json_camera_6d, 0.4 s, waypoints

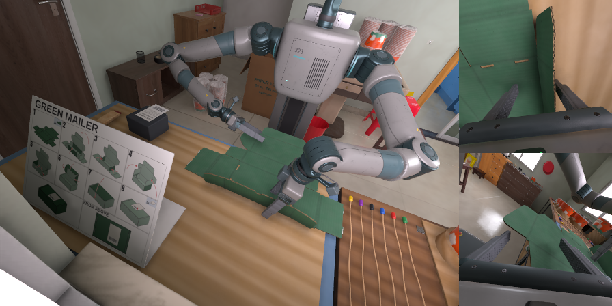R 151 -74 975, 85 53 -6, -20 20 -96, 128. L 135 160 692, -33 61 72, -42 59 -69, 90. Base. Camera 585, 13 -73 -67
{"right": {"position": [0.151, -0.074, 0.975], "rotation": [0.494, -0.825, -0.277, -0.198, 0.204, -0.959], "gripper": 0.128}, "left": {"position": [0.135, 0.160, 0.692], "rotation": [0.848, 0.527, -0.057, -0.415, 0.594, -0.689], "gripper": 0.090}, "base": [0.000, 0.000, 0.000]}

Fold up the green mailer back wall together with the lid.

{"right": {"position": [0.155, -0.082, 0.968], "rotation": [0.482, -0.830, -0.281, -0.202, 0.206, -0.957], "gripper": 0.128}, "left": {"position": [0.135, 0.166, 0.699], "rotation": [0.849, 0.525, -0.057, -0.416, 0.599, -0.684], "gripper": 0.090}, "base": [0.000, 0.000, 0.000]}
